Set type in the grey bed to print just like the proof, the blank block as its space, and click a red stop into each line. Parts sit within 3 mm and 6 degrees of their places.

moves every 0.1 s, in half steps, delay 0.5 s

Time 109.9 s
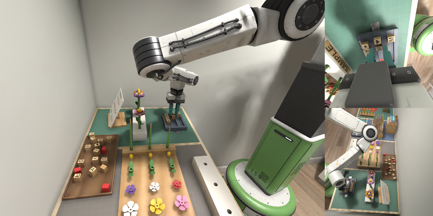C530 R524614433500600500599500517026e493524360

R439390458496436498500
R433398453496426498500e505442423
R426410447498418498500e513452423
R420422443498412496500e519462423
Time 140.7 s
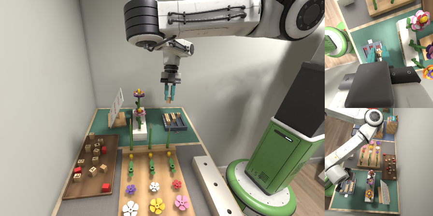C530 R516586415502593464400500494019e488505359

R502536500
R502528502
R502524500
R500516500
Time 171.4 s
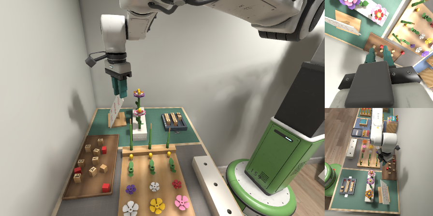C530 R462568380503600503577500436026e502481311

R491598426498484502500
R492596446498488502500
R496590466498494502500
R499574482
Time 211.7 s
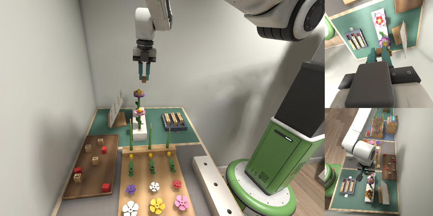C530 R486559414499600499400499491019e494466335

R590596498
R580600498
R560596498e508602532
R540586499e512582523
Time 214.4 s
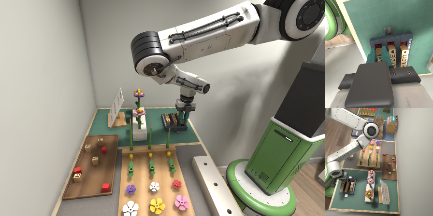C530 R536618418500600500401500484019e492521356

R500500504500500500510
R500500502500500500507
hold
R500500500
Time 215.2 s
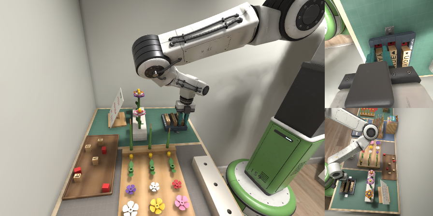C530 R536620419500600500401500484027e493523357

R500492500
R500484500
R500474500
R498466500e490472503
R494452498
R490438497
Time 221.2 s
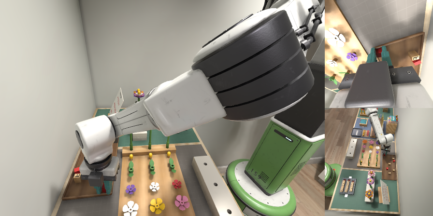C530 R462622320500600500400500500019e523511291

R498410522
R496400534500498500500
R498394552500496500500
R497396570500496498500
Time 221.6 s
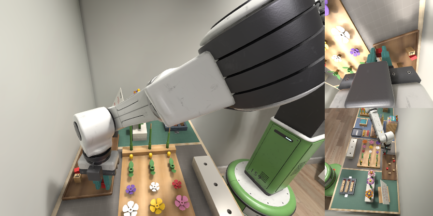C530 R462615321500600500400500500019e524505289

R496402586500494498500
R496410594500494500500
R501416600500494500500
R505424606500494500500
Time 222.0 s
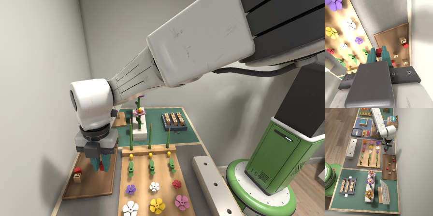C530 R461596325499600500400499499019e524492287

R512434611500494498500
R520444615500494498500
R534460618500494500500
R550476617500494500500
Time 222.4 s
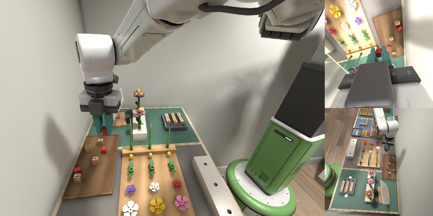C530 R460575342500600500400500495019e519479291

R566498610502494500500
R577518599502496500500
R586538586502496500500
R591552574500496500500
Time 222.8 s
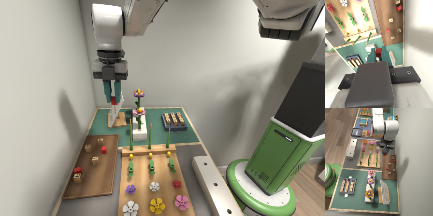C530 R463561365500600499400500491019e511471302

R593564564
R594572556
R592580548502498500500
R587588540
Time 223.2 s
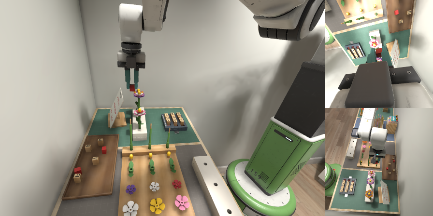C530 R476560389500600499401500487019e503470313

R579596535
R570600531
R552594522
R535584514
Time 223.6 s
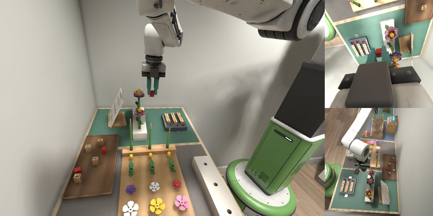C530 R493571401500600499401500485019e495481324

R521570509
R512556505
R504542502
R502534500
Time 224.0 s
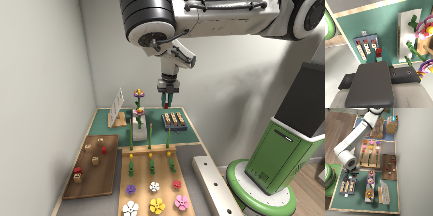C530 R512593411500600500401500484019e491502334

R502530500
R500526500
R500516500
R500508500e498500506
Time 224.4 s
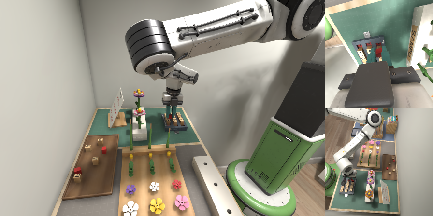C530 R518609413500600500401500484019e493515338

hold
hold
hold
hold
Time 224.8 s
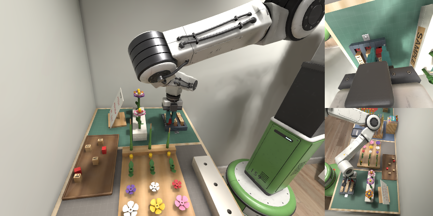C530 R518615413500600500401500484019e494520339

hold
R500502502
R500506504
R500508504
R500508502
R500510500
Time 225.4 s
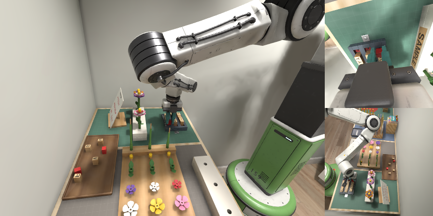C530 R518616413500600500401500484019e494520340

R500510500
R500510500
R500510500
R502508500
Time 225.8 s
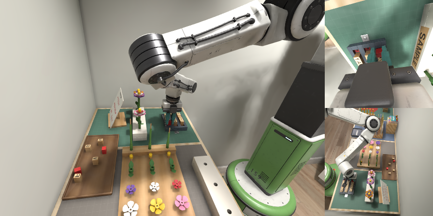C530 R518618414500600500401500484019e494521340

hold
R500500500
hold
hold
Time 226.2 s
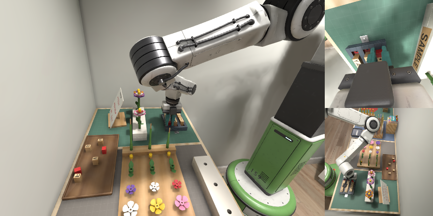C530 R518620413500600500401500484019e495522341

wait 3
R500506500500498498500
R500512498
R500516498
R500518498
R500520500
hold
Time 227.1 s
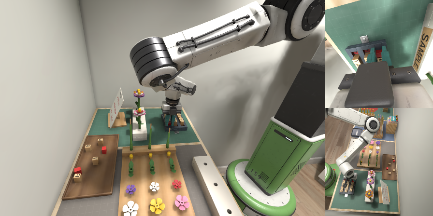C530 R518620413500600500401500484019e495523341

R500514500
R500508500
R500502500
R500498500
hold
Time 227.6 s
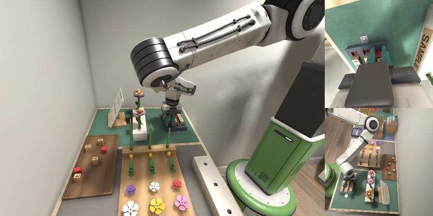C530 R518621413500600500401500483019e495523340

hold
R500496500
hold
hold
R500500500500500500500
hold
hold
hold
R500500500500500500510
R500500500500500500507
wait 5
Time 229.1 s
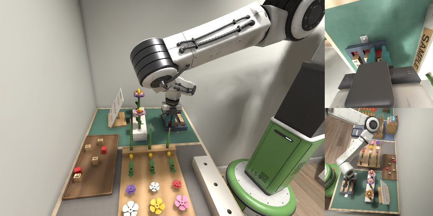C530 R518621413500600500401500483019e495523340

hold
R500490500
R500480500498500500500
R500472500
R500466500
R498452496500496500500
R491436493500492500500
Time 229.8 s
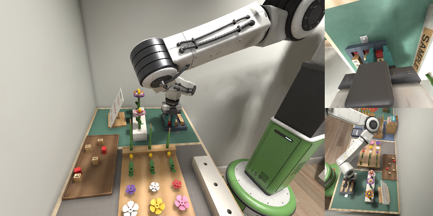C530 R518621413500600500401500483026e495523340

R479418485500486500500
R464408474500478498500
R445404462500462498500e506424437
R428408449500450500500e515420429
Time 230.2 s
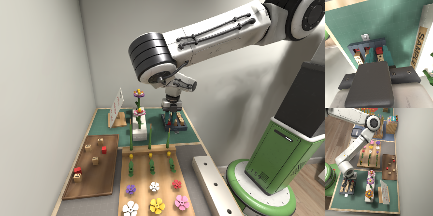C530 R518615413500600500401500483026e494520340

R414420438500442500500
R405434432500436500500
R399454429498432500500
R395474425498430500500
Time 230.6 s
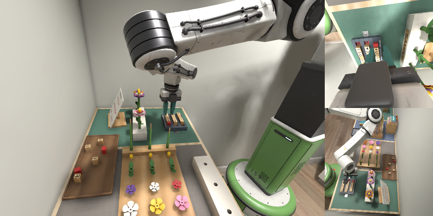C530 R513599410500600500404500473026e493509333

R392500423500428500500
R393522425500428500500
R399546429500432500500
R405564432500436500500
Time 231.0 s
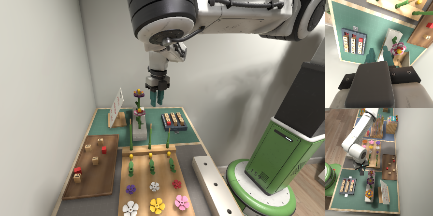C530 R496582398500600501423501437026e498494316

R414582438500442500500
R424592447498448502500
R443596462498462502500
R462594475498476502500
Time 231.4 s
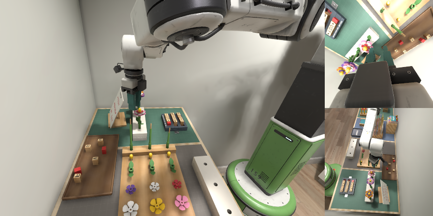C530 R476580383501600500459501409026e505493307

R481580487500486502500
R492562495500494502500
R496538500
R498520502
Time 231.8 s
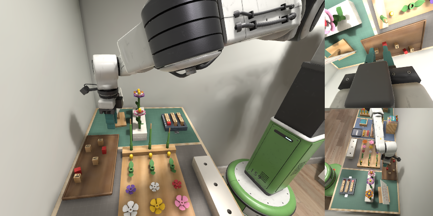C530 R455597368501600501509501400026e506505307

R500506500
R502502500500500500500
hold
hold
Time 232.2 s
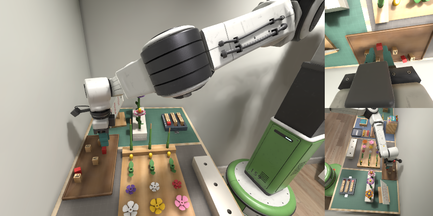C530 R449613364501600501522501402026e505516312

hold
hold
R500508502
R500518502498500500500
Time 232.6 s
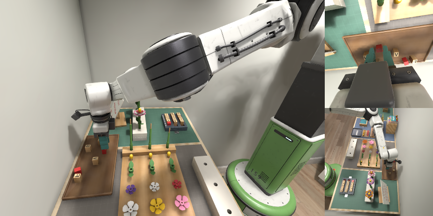C530 R449616364501600501522501402026e505518313

R500524500
R500524500
R500518500
R500510500500500502484
R500504500
hold
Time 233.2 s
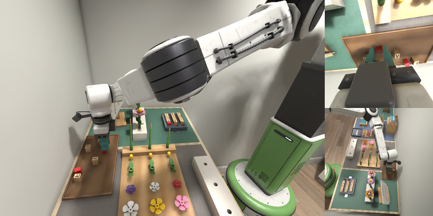C530 R449619364501600500522500402026e505519314

hold
hold
hold
hold
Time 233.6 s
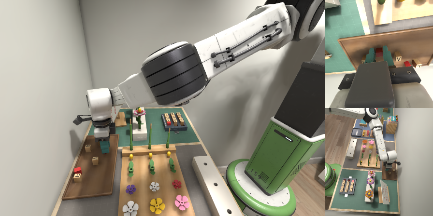C530 R449622364500600500522500402026e505521315

hold
R500488500
R500474500
R500458500
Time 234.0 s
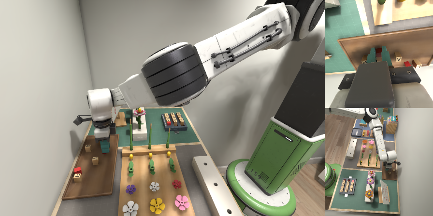C530 R449622364500600500522500402019e505521315

R502448500500500498500
R500434504
R503424510
R507410520
R510398531
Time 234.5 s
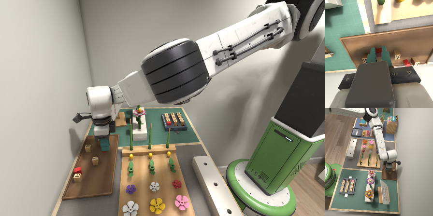C530 R449619364500600500522500402019e505520314

R515390549500502500500
R522392565500504500500
R529398578500508498500
R534404586500512498500
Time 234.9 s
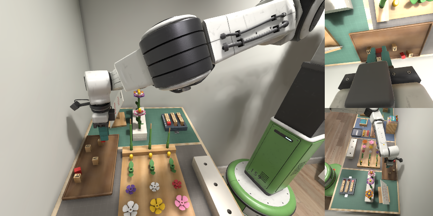C530 R449604366500600500522500402019e505512311

R540412591500516500500
R549420593500522500500
R561434594500530498500
R575448593500540498500
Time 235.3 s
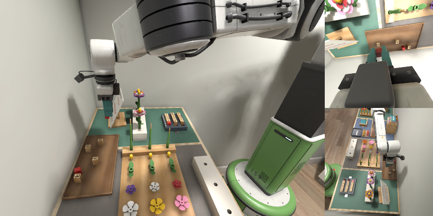C530 R453581377500600500520500402019e503499310

R592472584502552500500
R607496569502562500500
R616524548500570498500
R616546530500572498500
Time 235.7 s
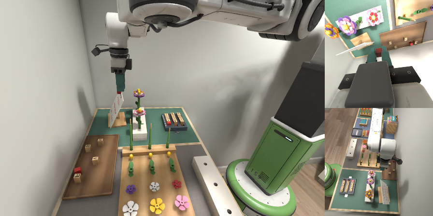C530 R462563396500600500506500400019e497488318

R613564514500572500500
R608574503500570500500
R602584497500566498500
R594592494502564498500
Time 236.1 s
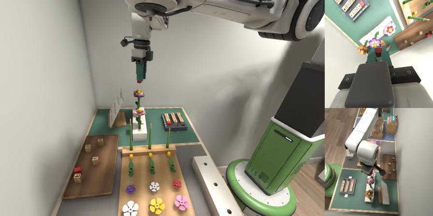C530 R482559413500600500466500406019e493484328

R584602490502560500500
R575606489500554500500
R556600492500540500500
R536588496500526500500e507556522
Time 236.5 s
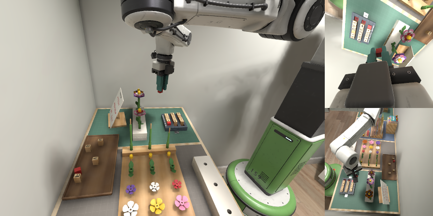C530 R506573415500600499423499436019e491491333

R520570497500514500500e507542514
R512554497500508500500e507532508
R506542498500504500500
R502536500
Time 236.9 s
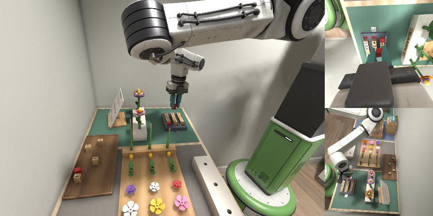C530 R523595413500600499404500473019e491506339

R500530502
R500524500
R500516500
R500508500
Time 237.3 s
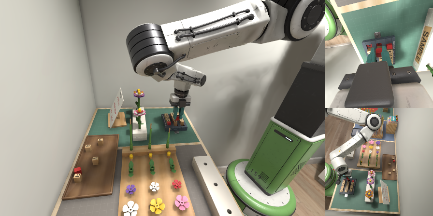C530 R527609413500600499401500483019e492516342

R500504500
hold
hold
hold
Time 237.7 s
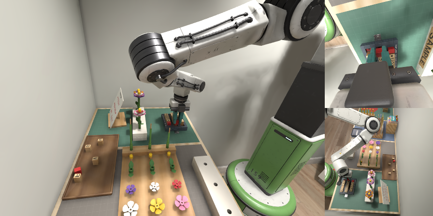C530 R528616413500600499401500483019e494521343

hold
R500500502
R498504502
R498508504502502500500
R500510502
R502510500500500500500
R502510498
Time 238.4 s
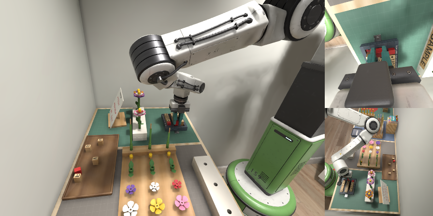C530 R528616413500600499401500483019e494522343

R500510500
R500512500
hold
R500502500
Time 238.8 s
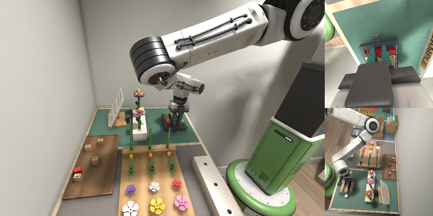C530 R527618413500600500401500484019e494523343

R500500500
hold
hold
hold
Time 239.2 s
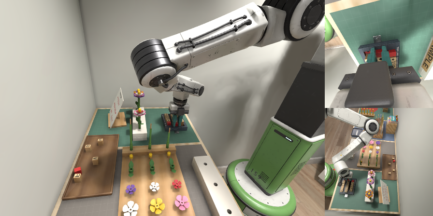C530 R527620413500600500401500484019e495524343

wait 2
R500506500
R498512500
R498516500
R500520500500500500500
R500522500
hold
R498514500
R498508500
R498502500
R500498500
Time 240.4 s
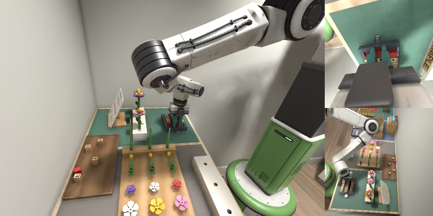C530 R527621413500600500401500484019e495525343

R500496502
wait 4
R500500500
hold
hold
hold
R500500500500500500510
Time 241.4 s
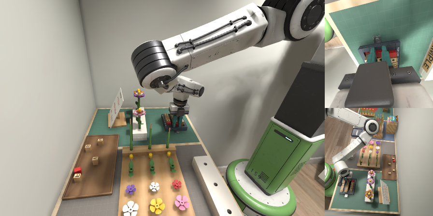C530 R527621413500600500401500484019e495525343

R500500500500500500507
hold
hold
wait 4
R500490500
